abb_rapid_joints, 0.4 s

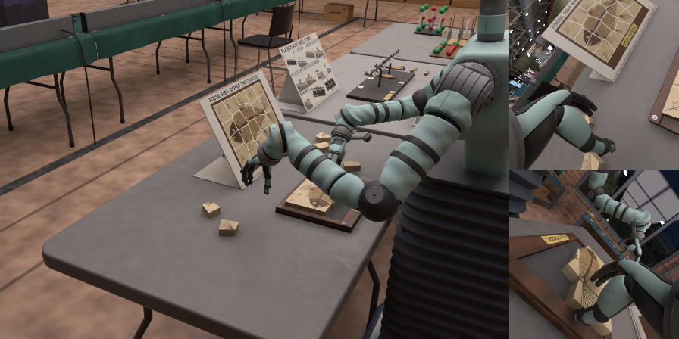R joints 36 30 -47 92 99 -58 -39, 407 4 43, 0 31 -95, 1 95 31, 53, tips 13 5 104, 18 71 106, 3 71 105. L joints 23 41 -8 100 68 -83 24, 520 303 103, 0 0 -100, -94 34 -1, 56, tips 13 -5 105, 18 -73 105, 3 -74 106. Torso joints 253. Base. Camera -56 1443 771, 41 -80 -44, -88 -47 2
T_ROB_R: MoveAbsJ [35.9,30.4,-47.3,92.3,99.1,-58.0,-39.1], vmax, fine, tool0;
T_ROB_R: g_MoveTo 53.4;
T_ROB_R: Set_thumb [13.0,4.9,104.4];
T_ROB_R: Set_index [17.7,70.8,105.8];
T_ROB_R: Set_middle [3.0,71.0,105.4];
T_ROB_L: MoveAbsJ [22.6,41.0,-8.0,100.3,68.1,-82.7,23.9], vmax, fine, tool0;
T_ROB_L: g_MoveTo 56.0;
T_ROB_L: Set_thumb [13.0,-4.8,104.7];
T_ROB_L: Set_index [17.7,-73.3,105.4];
T_ROB_L: Set_middle [3.1,-73.7,105.7];
Set_torso [252.9];
Set_base [0.0,0.0,0.0];

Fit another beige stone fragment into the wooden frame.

T_ROB_R: MoveAbsJ [35.9,29.9,-47.4,91.8,98.9,-57.8,-39.4], vmax, fine, tool0;
T_ROB_R: g_MoveTo 54.7;
T_ROB_R: Set_thumb [13.1,4.0,104.2];
T_ROB_R: Set_index [17.7,70.5,105.8];
T_ROB_R: Set_middle [3.1,71.3,105.4];
T_ROB_L: MoveAbsJ [22.7,41.0,-8.0,100.2,68.1,-82.7,23.9], vmax, fine, tool0;
T_ROB_L: g_MoveTo 55.6;
T_ROB_L: Set_thumb [13.0,-4.4,104.7];
T_ROB_L: Set_index [17.7,-73.0,105.4];
T_ROB_L: Set_middle [3.2,-73.5,105.7];
Set_base [0.0,-0.2,0.0];
